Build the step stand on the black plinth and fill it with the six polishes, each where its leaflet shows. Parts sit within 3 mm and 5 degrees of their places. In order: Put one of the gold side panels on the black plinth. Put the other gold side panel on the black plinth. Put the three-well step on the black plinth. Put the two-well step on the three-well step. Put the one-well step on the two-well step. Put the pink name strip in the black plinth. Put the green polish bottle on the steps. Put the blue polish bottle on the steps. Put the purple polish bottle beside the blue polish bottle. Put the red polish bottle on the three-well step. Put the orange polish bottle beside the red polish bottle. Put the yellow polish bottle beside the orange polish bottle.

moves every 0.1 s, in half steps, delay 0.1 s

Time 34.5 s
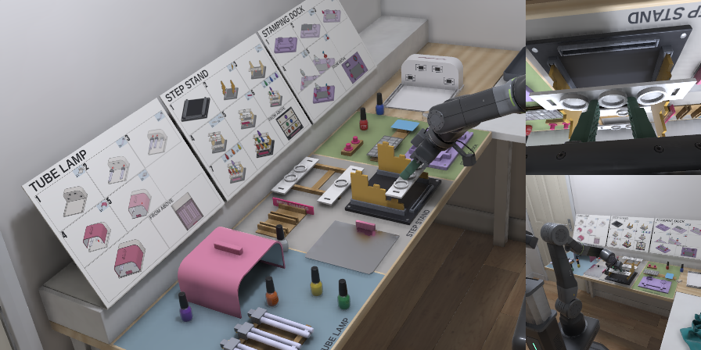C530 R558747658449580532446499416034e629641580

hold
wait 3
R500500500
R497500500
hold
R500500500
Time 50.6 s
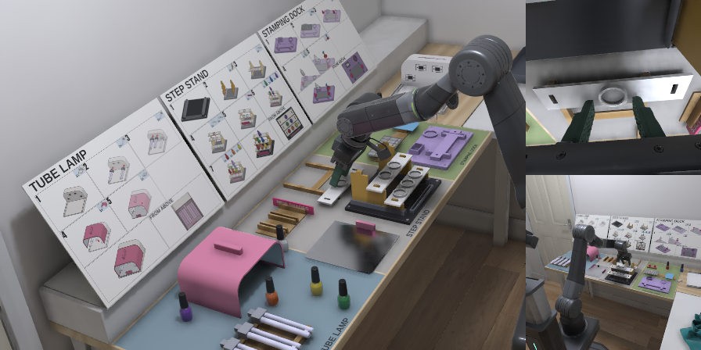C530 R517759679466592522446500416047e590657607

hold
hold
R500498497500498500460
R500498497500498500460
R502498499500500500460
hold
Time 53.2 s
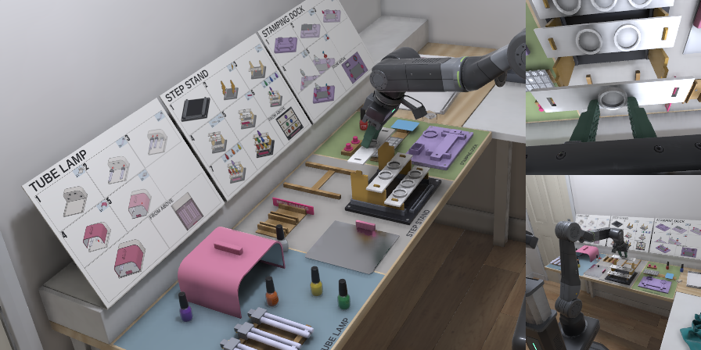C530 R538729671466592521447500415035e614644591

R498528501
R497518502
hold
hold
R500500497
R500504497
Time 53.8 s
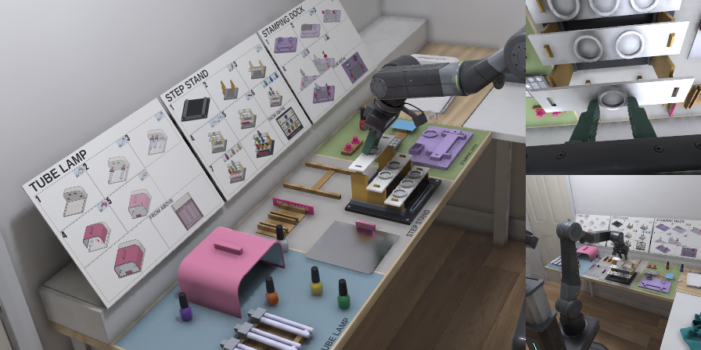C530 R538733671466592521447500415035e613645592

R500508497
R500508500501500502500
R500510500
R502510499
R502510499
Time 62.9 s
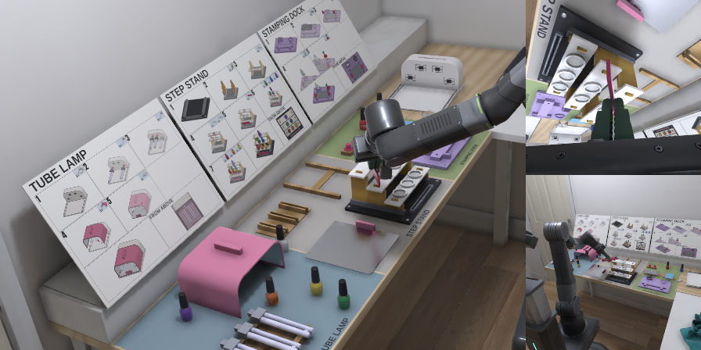C530 R541730643498580560400499497002e618643578

R571532523500538500500
R570530522500538500500
R570530522499538498500
R568532520499538498500
R564534518500536500500
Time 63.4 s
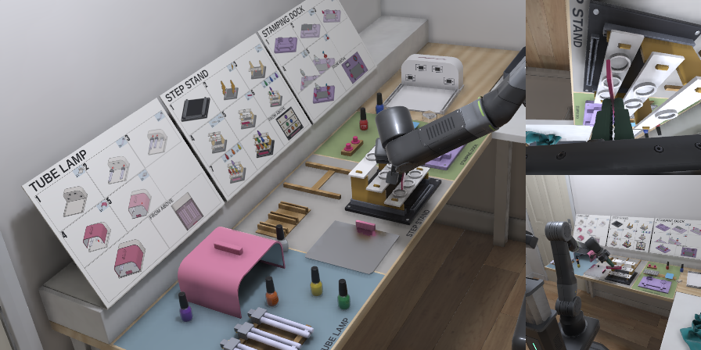C530 R560739649520580556406500533002e616643581

R549544514500534500500
R532556507500530500500
R512554503502520499500
R501542502500510500500
R498522501500504500500
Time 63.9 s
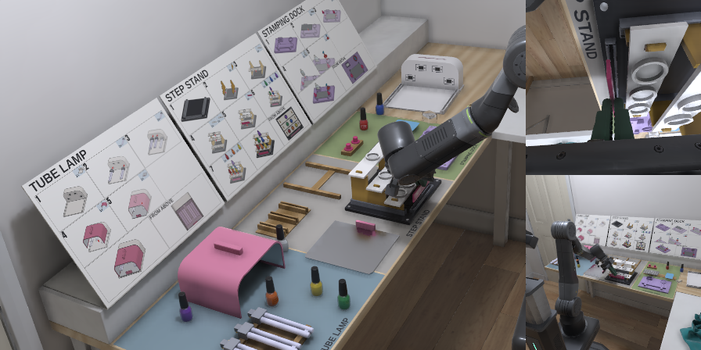C530 R567752652532580551416500554002e607645585

R500506500
hold
hold
R500502500
R500506500498500501500
R500508500
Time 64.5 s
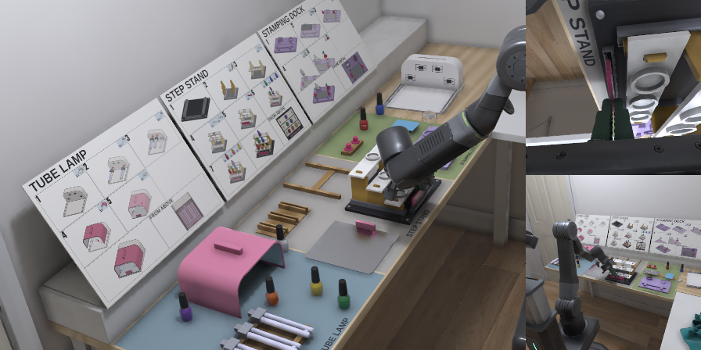C530 R566753652532580551416500554002e605646586

R500510500
R500512500500498500500
R500510500
R502508499
R502506499
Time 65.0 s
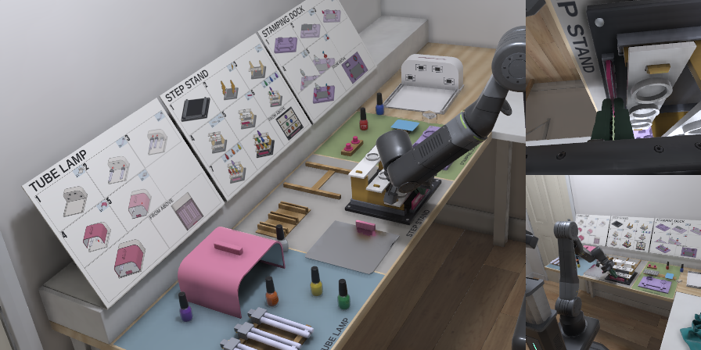C530 R566756652532580550415500553002e603647587

hold
hold
R500500500498500501510
R500498500498500501506
hold
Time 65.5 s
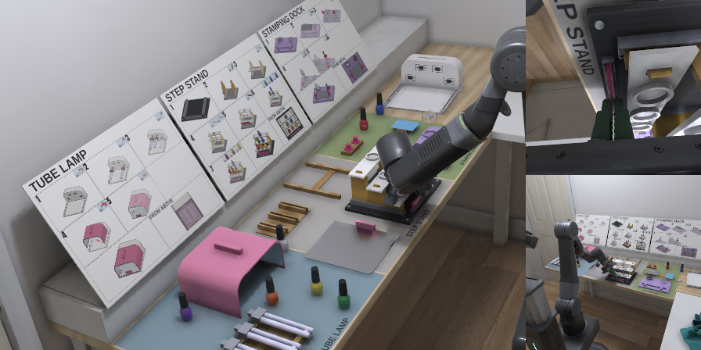C530 R566757652532580550416500553012e603647587

R502498499500500500500
hold
hold
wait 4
R502484499
R503466498500498500525
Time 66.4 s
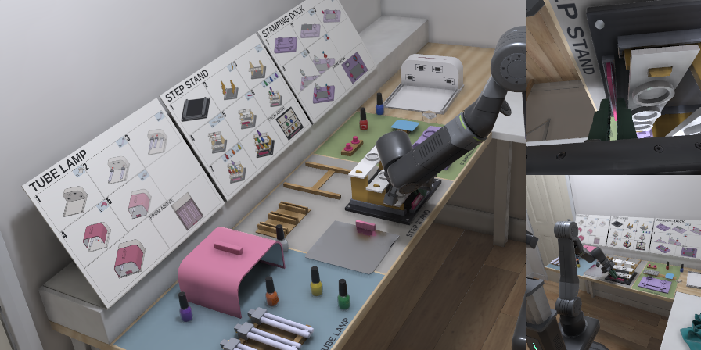C530 R566755652532580550415500553007e604646586

R498454494500490500500
R492454489500480500500
R481468474500470500500
R471486459500464500500
R465494451499464498500
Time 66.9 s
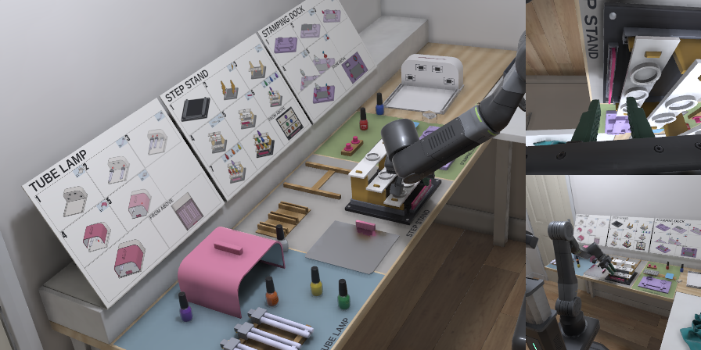C530 R562746646520581556406500534032e614643581

R464496450499464498500
R464496450498462501500
R464496450498462501500
R464496450500464500500
R463496448499464498500
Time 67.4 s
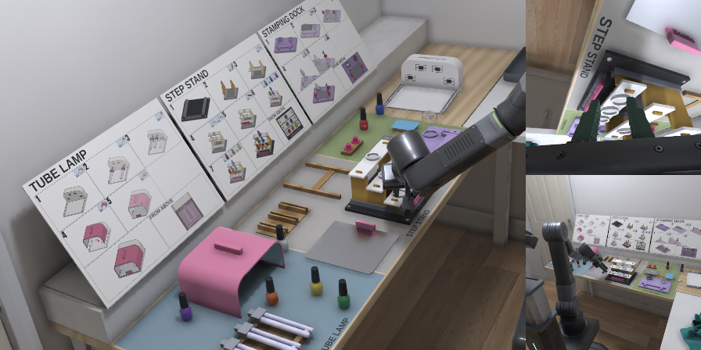C530 R552745632501581559400501500032e620642576

R463496448497462500500
R466496448498462501500
R464496447498464501500
R464496447497464500500
R463496448499462498500
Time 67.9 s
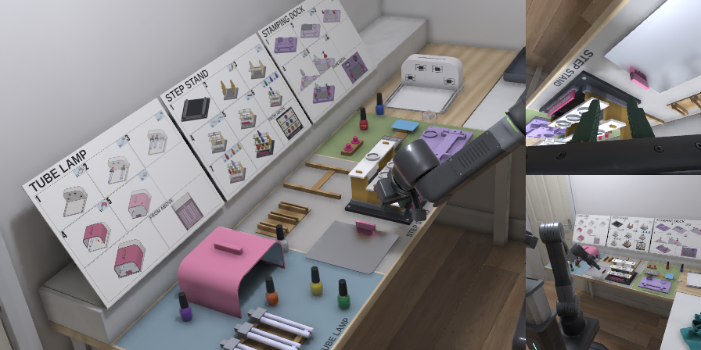C530 R542744618481581555406501466032e625642574

R464496447500462500500
R463496445498462501500
R464496447497462500500
R464496447497464500500
R465494444498464501500
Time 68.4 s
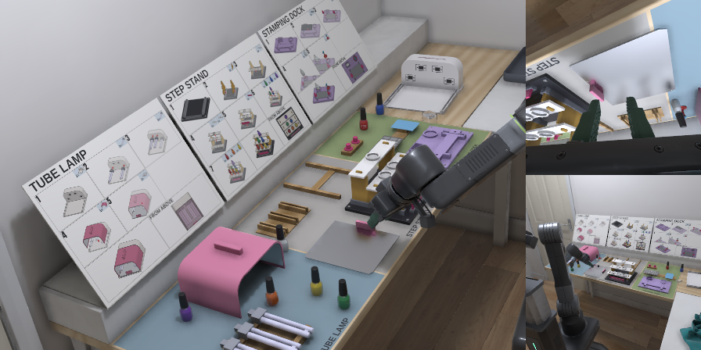C530 R532743603464582544424501435032e626641573

R465494444500462500500
R466496446500462500500
R466496446497462500500
R466496443497462500500
R466496443498464501500
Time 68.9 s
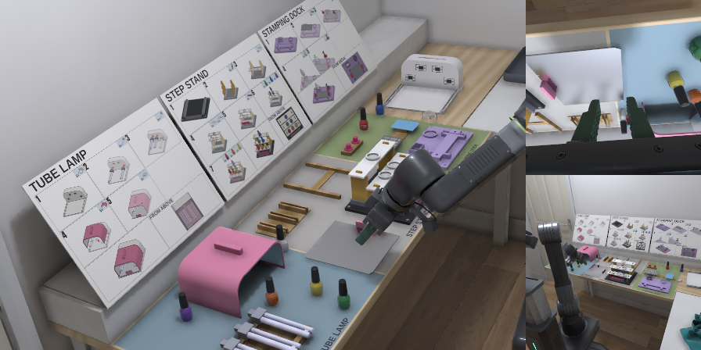C530 R522742588451582528452501412032e626641572

R466496443500464500500
R468496444499462498500
R468494444497462500500
R468494444497462500500
R469496443500462500500
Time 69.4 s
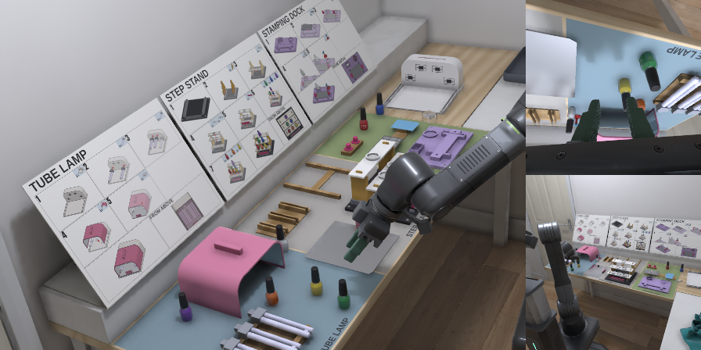C530 R513741572444583509485500401032e622642571

R472496447500464500500
R473496453498468501500
R480502465497478500500
R486508480499488498500
R494506492500494500500
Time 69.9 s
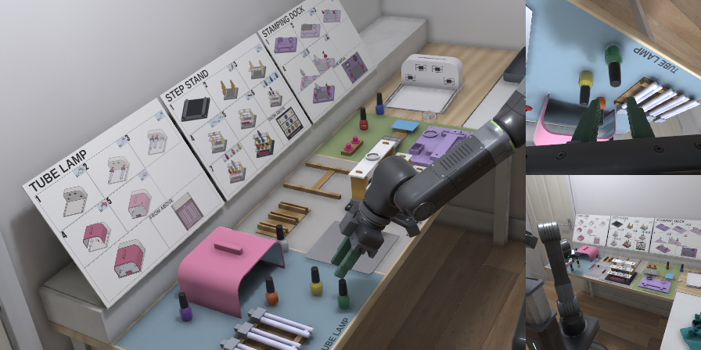C530 R506741561444583495509500400032e616643569

hold
hold
R501500502
hold
hold
R501500502
hold
R501500502
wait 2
R508510501
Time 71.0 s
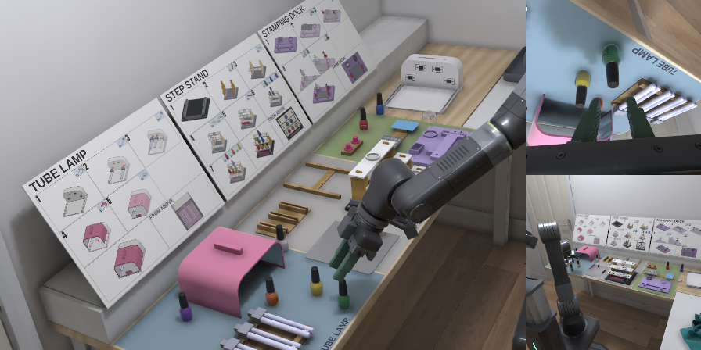C530 R506742561444583494510500401032e616643569

R516520501
R507534500
R497544500
R494542499
R496532501
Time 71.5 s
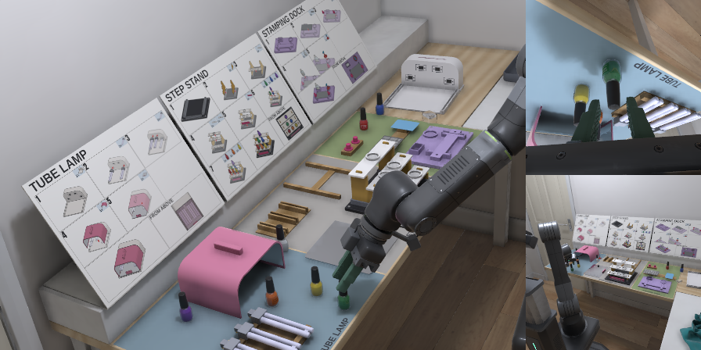C530 R507751561444583494510500401032e611644567

R498518501
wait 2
R503498500500500500468
hold
R500498500
R500498500
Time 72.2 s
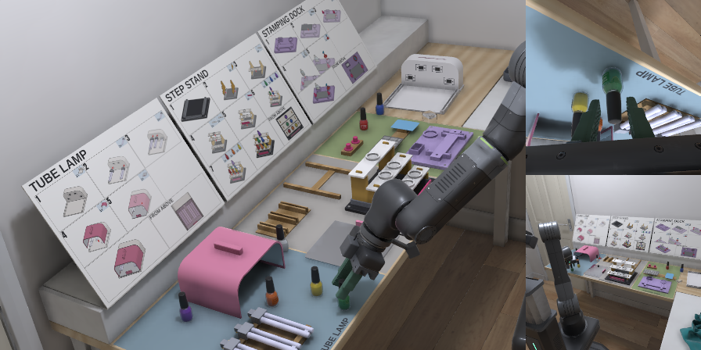C530 R507754561444583494510500401031e609645567

hold
hold
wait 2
R501482502
R501462502500502500500
R503438505500506500500
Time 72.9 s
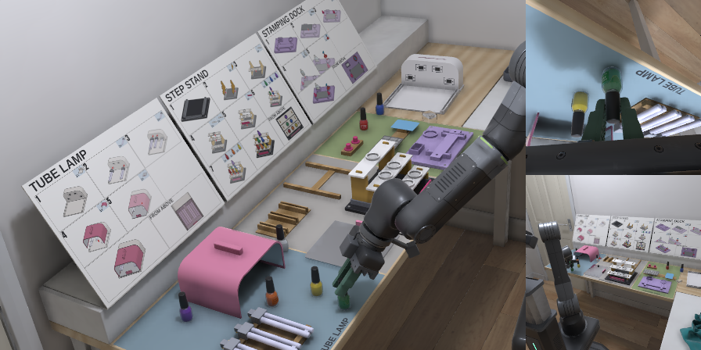C530 R506751561444583494510500401016e611644568

R507428513500510500500
R515440538500514500500
R523462567500514500500
R531478588500516500500
R537486599500516500500
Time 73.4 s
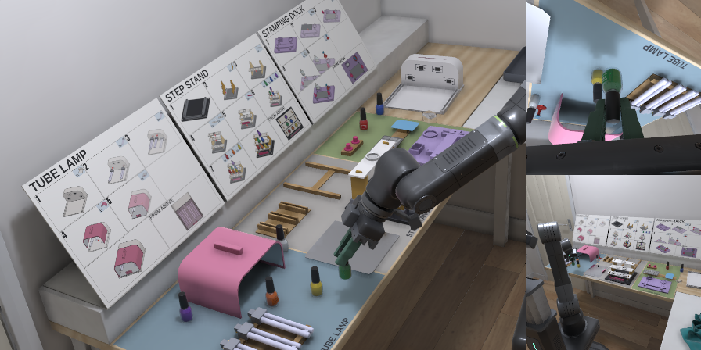C530 R510737571444583500500500400016e624642572

R538490605500516500500
R538490605502518499500
R538490605502518499500
R538490605503518500500
R538490605501518502500
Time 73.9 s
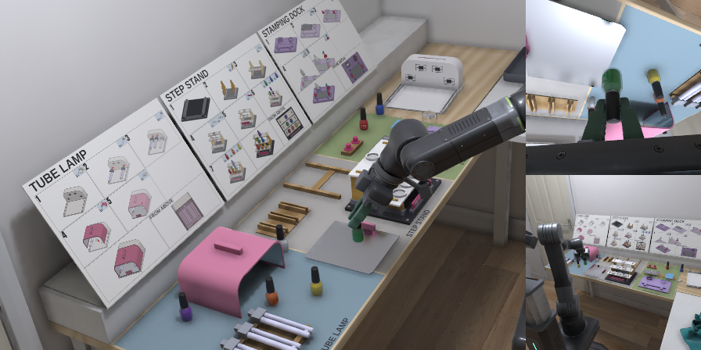C530 R521734599445583508484499401016e632641574

R538490605500518500500
R540490607502518499500
R538490605502518499500
R538490605502516499500
R538490605502516499500
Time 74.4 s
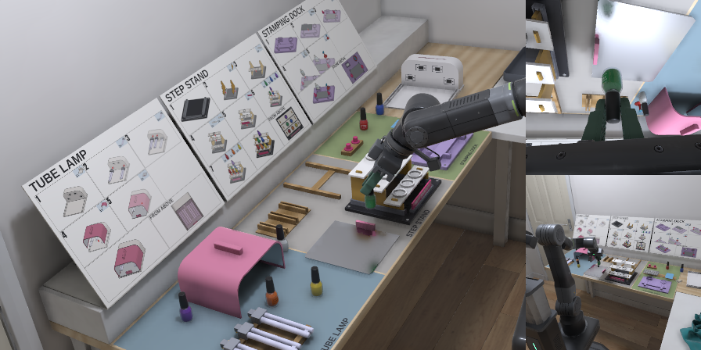C530 R531732627446583517468499405016e633641575

R538490605502518499500
R537490604502518499500
R534490596502516499500
R531496581500514500500
R520508552
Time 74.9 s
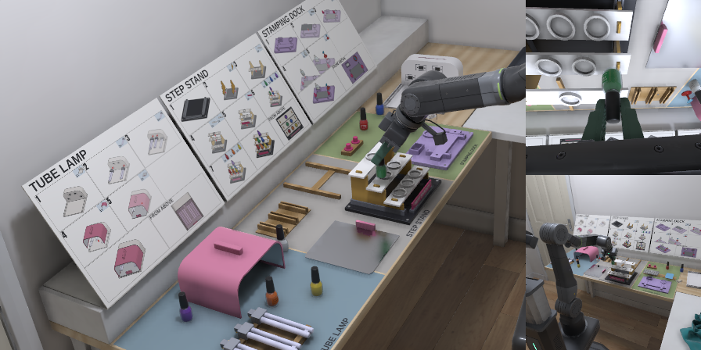C530 R541729654450583525455500411016e628641579

R510516527502504499500
R504512509
R501504502
hold
hold
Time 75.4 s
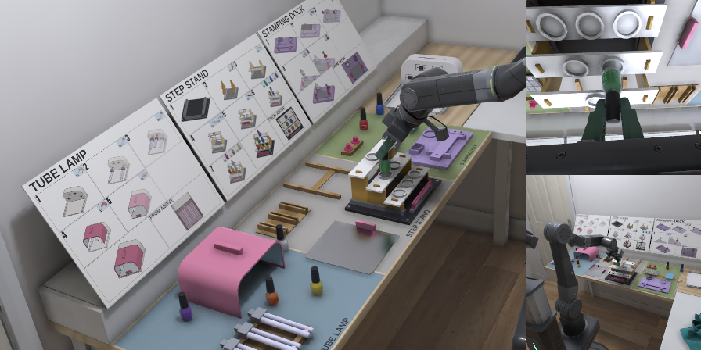C530 R543732660451583527452500412016e626642581

hold
hold
R500498497
hold
R500498497
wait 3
R500504500501502502500
R499508498503502500500
R500510497504500499500
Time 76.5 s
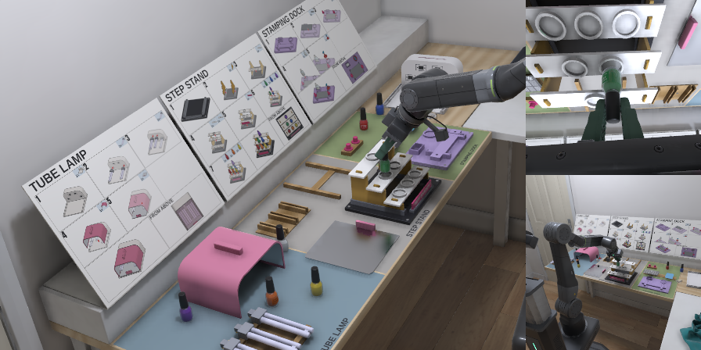C530 R543732660451583528452500412016e626642581

R500510497
R502510499
R500510500
hold
R502502499
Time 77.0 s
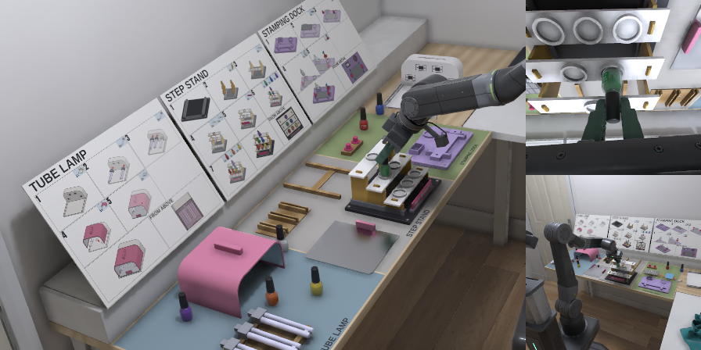C530 R543735659451582529452502412016e625642582

R502500499
hold
R500500500500500500510
hold
hold
hold
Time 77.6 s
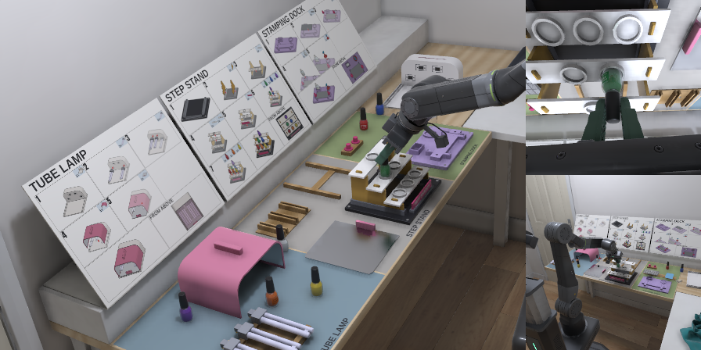C530 R543735659451582529452502412027e625642582

hold
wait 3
R508486494
R516470488
R519448489500504500500
R518438497500506500505
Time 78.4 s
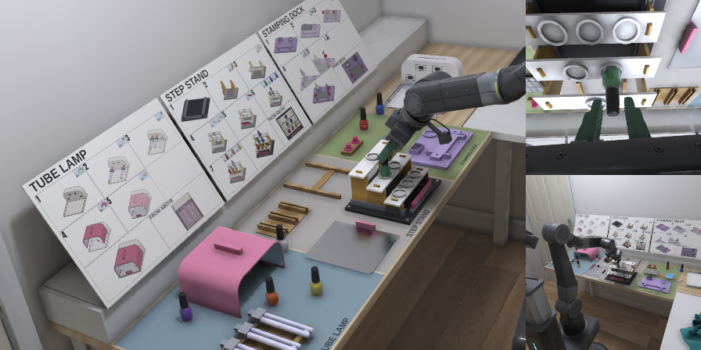C530 R545729658451582529451502413026e630641578

R512452516500508500500
R506478543500510500500
R505498573501514502500
R508510593501516502500
R510516603501516502500
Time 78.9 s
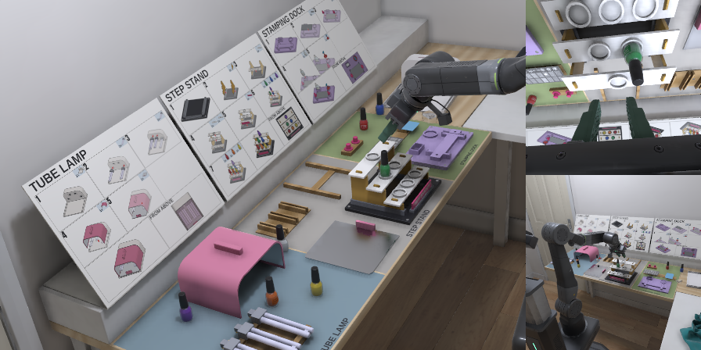C530 R548724672454582535442502419031e626642583

R511516605501516502500
R511516605501518502500
R511516605503518500500
R511516605503516500500
R510514603502516503500
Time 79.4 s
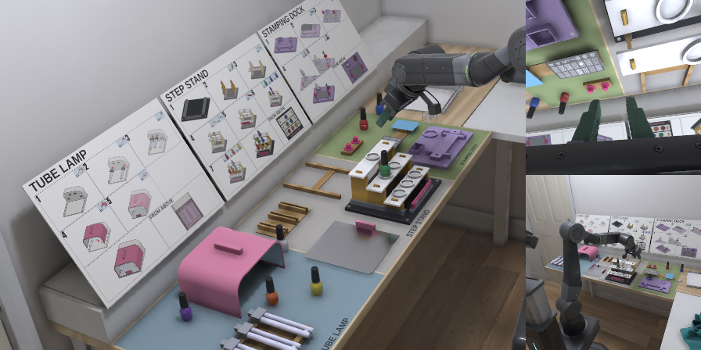C530 R551728701459581542430501429031e614646600

R510514603502518503500
R510514603503518500500
R511514605503518500500
R511514605501518502500
R512514602502516503500
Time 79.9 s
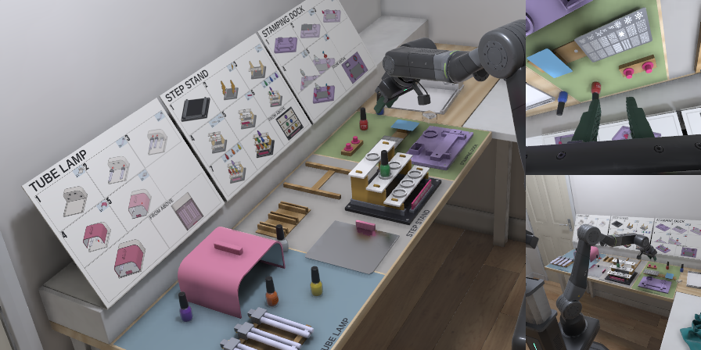C530 R553733731466580548419501441031e606656620

R512514602504516502500
R512512602503518500500
R512512602503518500500
R512514602504518502500
R511514601502516503500
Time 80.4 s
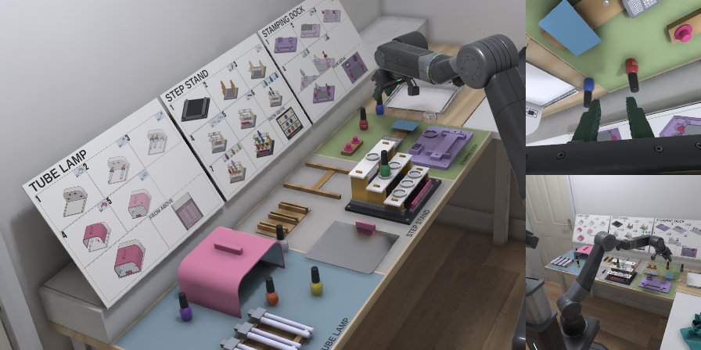C530 R557737760473579555411500455031e600672641

R510512596501516502500
R510512586503514500500
R507512561503510500500
R503512535
R500506514501502502500
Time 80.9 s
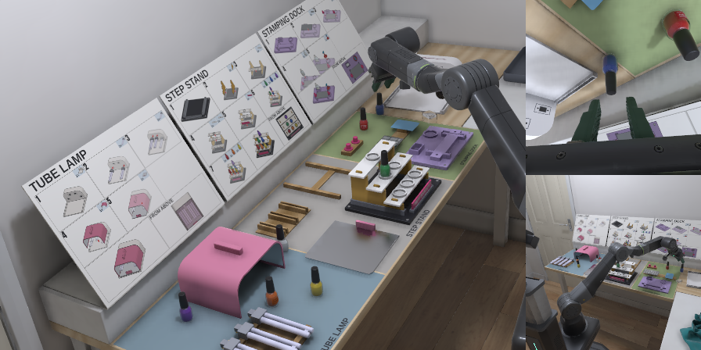C530 R558742780478579557406500465031e596691656

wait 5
R500496497
hold
R502496496
hold
R500496497
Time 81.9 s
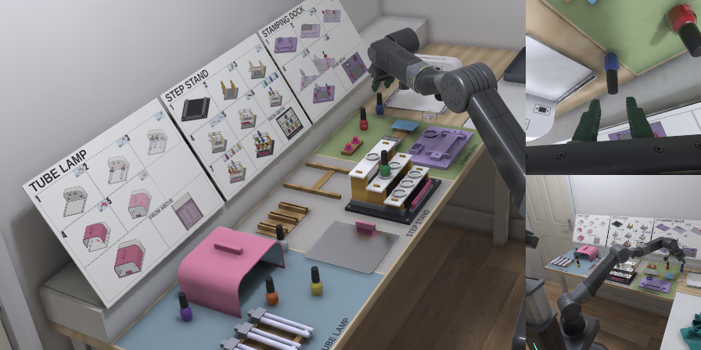C530 R558742780478579558406500465031e596691657

R499498498
R496508505502500499500
R497518512
R495534513
R495544513
